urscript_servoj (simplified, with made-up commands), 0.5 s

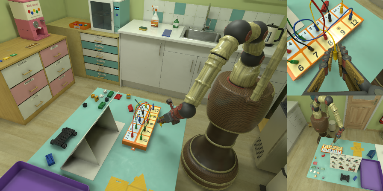R joints -60 39 32 77 -50 51 -42, 475 439 110, 48 -38 -80, -62 -79 0, 12. Torso joints 261. Base. Camera 356 1229 887, 23 -76 -60, -94 -33 6
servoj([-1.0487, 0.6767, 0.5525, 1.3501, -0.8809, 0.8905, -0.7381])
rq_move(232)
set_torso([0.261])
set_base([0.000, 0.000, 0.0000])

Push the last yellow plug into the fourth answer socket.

servoj([-1.0856, 0.6861, 0.6758, 1.3768, -1.3078, 1.0580, -0.4622])
rq_move(255)
